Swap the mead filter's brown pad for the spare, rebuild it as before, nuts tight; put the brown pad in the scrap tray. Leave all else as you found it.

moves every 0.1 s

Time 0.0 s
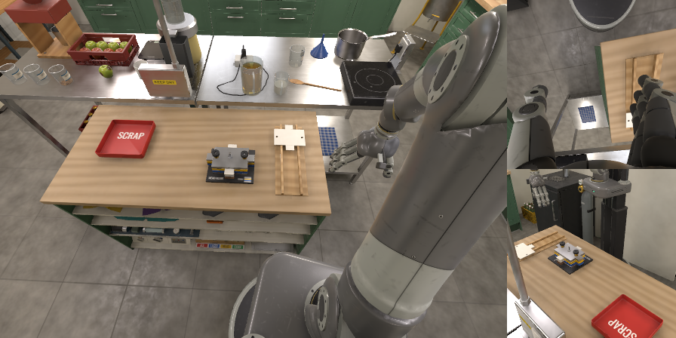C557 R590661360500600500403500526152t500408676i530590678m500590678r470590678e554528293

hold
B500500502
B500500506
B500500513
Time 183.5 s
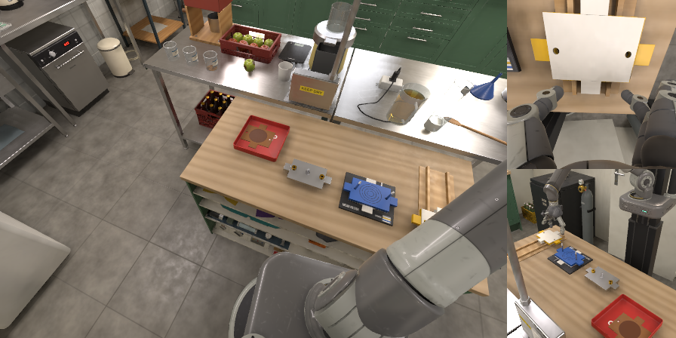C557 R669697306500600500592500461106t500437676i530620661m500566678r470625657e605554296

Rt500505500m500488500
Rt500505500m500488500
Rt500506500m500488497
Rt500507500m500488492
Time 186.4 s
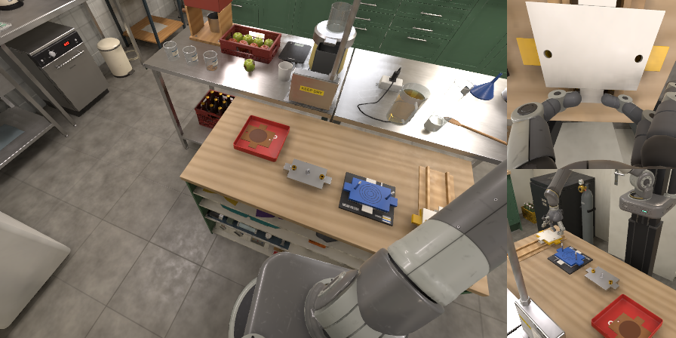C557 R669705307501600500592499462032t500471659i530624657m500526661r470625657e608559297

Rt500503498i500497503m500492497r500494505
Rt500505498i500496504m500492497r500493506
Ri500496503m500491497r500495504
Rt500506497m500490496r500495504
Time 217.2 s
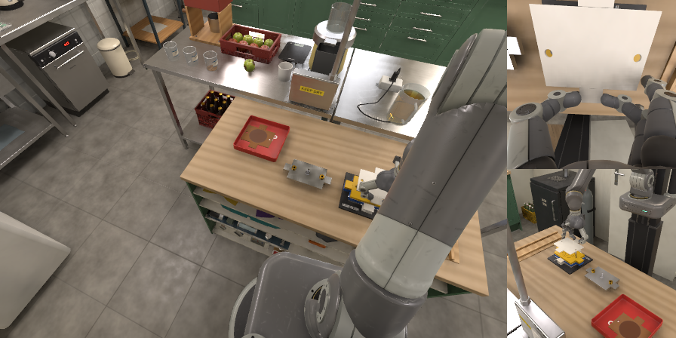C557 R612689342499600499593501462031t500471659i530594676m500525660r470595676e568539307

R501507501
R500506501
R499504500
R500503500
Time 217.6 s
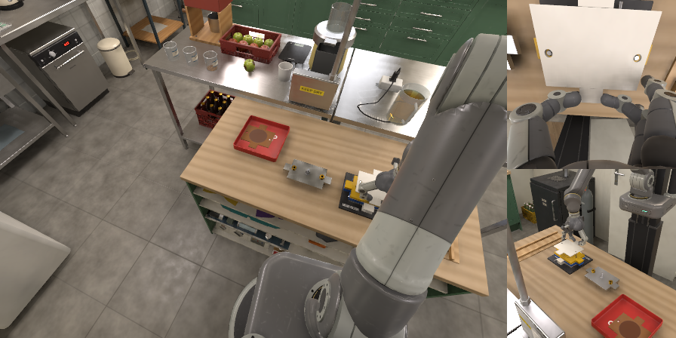C557 R612691342497600498593502463031t500471659i530594676m500525660r470595676e570541309

hold
R500501500
hold
R500500499
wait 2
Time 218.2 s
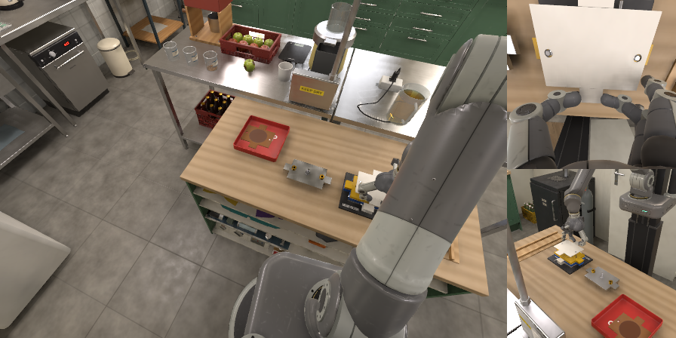C557 R612692342497600498593502463031t500471659i530594676m500525660r470595676e570542309

R500503500
R499505501
R499506501
R500506500
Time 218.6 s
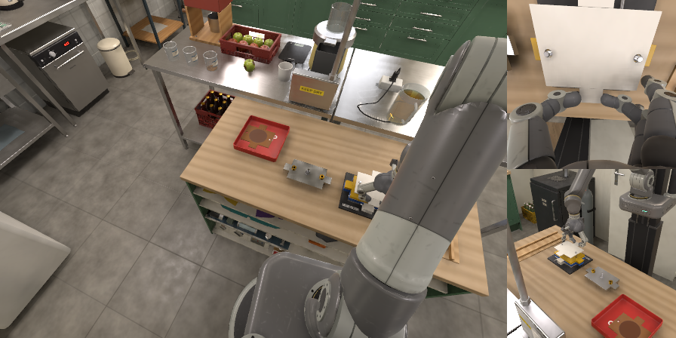C557 R612694342497600498593502463031t500471659i530594676m500525660r470595676e570543310

hold
R500501500
hold
hold
hold
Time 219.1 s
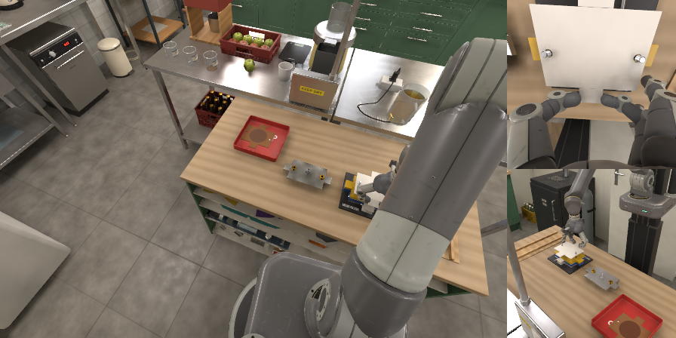C557 R612695342497600498593502463031t500471659i530594676m500525660r470595676e571543311

R501503500
R501507500499500501500
R500511500
R500513500m500478489
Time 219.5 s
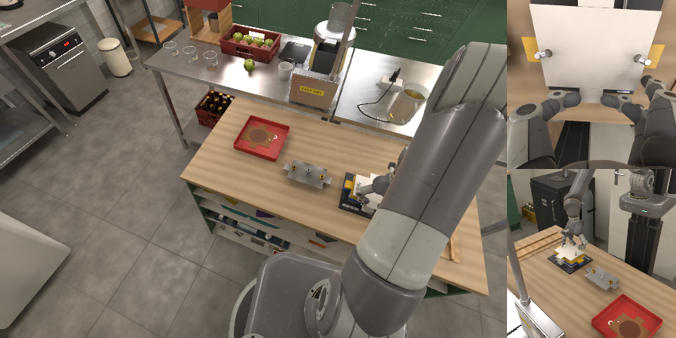C557 R612699342496600497593503463031t500471659i530594676m500525660r470595676e572545313

R500510500
R500506500
R500503500
hold
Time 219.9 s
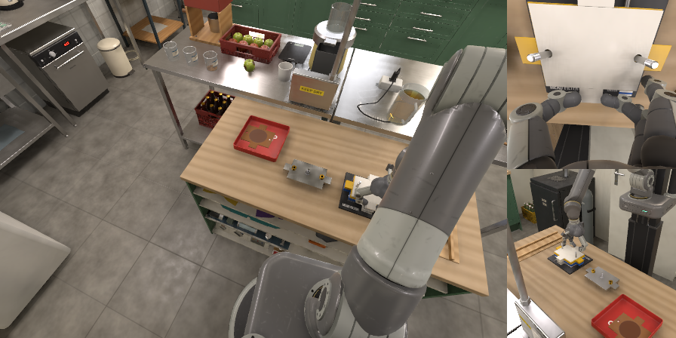C557 R612701342496600497593502463031t500471659i530594676m500525660r470595676e574547314

hold
Rt500508496m500488495
Rt500499500m500499500
Rt500498500m500501500
Rt500497500m500503500
R500500500t500496500m500505500
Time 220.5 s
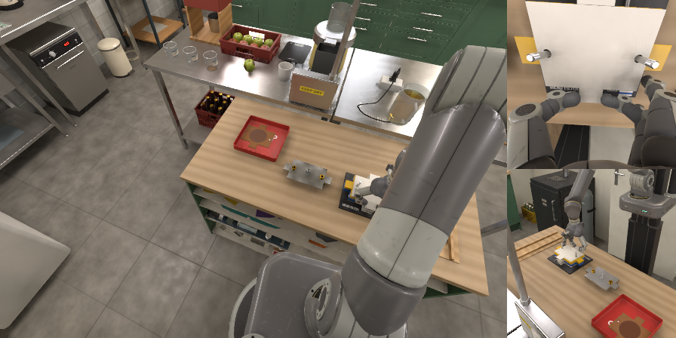C557 R612701342496600497593502463033t500469659i530594676m500526660r470595676e574547314

Rt500492500i500509496m500509500r500509496
Rt500494500i500519490m500508501r500517491
Ri500520489m500505501r500520488
Ri500516489r500519487
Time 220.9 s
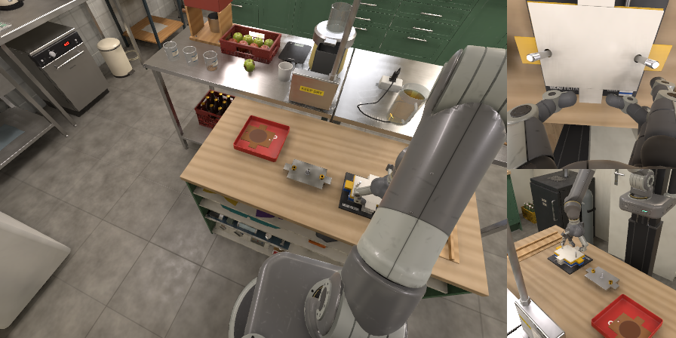C557 R612701342496600497593503463047t500464659i530607670m500534661r470606671e574547314

Ri500511491r500513490
Ri500505496r500509493
Ri500506495r500505496
R500498500
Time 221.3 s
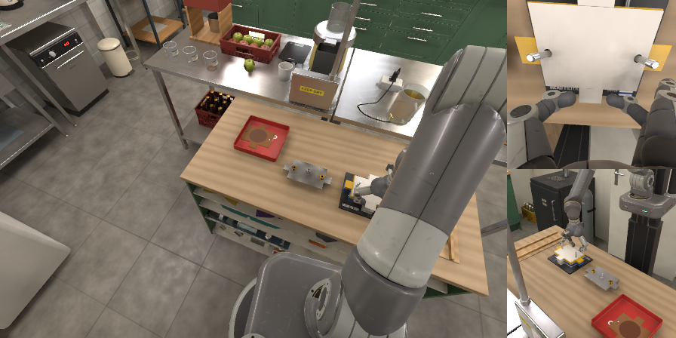C557 R612701342496600497593503463049t500463659i530618663m500535661r470624658e574547314

R500496500i500505496r500501499
R500489500i500505496
R500480500i500505496r500502498
R500472500i500503497
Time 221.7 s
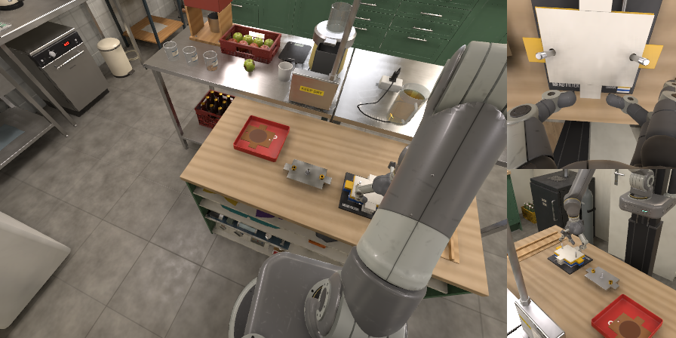C557 R612696342496600497593502463049t500463659i530623659m500535661r470623659e572544312

R500468500
R498471501500498500500
R493476505500493500500
R484482513500484500500
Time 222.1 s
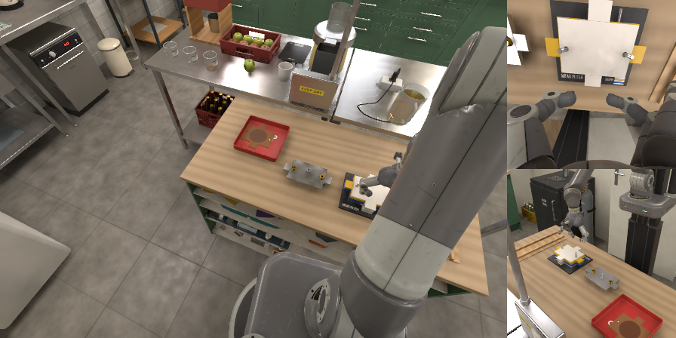C557 R611683343497600498595502467049t500463659i530625657m500535661r470623659e566537305

R472487522500473499500
R462492530500462499500
R455496536500455499500
R452499539501451499500
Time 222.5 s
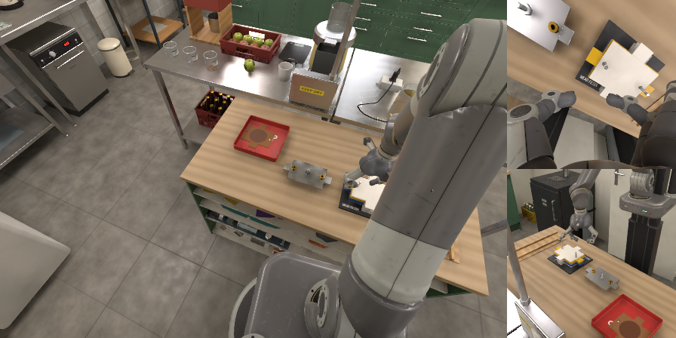C557 R595679356500600497598501522049t500463659i530625657m500535661r470623659e559535304

R451500539502450500500
R451501538502451501500
R452502537502452501500
R457507533501457500500
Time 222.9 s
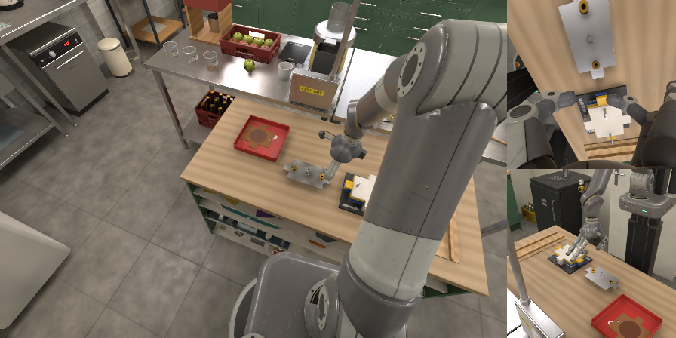C557 R576679371501600500562500578049t500463659i530625657m500535661r470623659e556537309

R465514527501466500500
R476521519501476501500
R487524511501486501500
R494522505501493501500
